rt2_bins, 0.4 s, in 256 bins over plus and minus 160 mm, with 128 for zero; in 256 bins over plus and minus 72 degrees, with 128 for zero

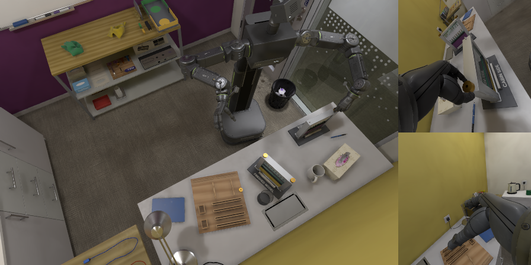R 563 -402 1296, 80 28 -53, 47 -84 27, 81, tips 13 -10 103, 18 89 104, 3 90 105, -11 90 102, -24 88 86. L 468 391 986, -2 1 -100, -57 82 2, 16, tips 14 -20 104, 13 -59 105, 6 -37 55, -8 -35 49, -19 -34 44. Base. Camera 1046 -633 2291, -43 8 -90, 22 98 -2

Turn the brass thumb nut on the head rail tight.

0 128 128 128 128 128 128 0 128 128 128 128 128 128 128 128 128 128 128 128 128 128 128 127 128 128 129 128 202 194 128 128 128 128 128 128 128 129 131 129 129 132 129 129 130 128 128 128
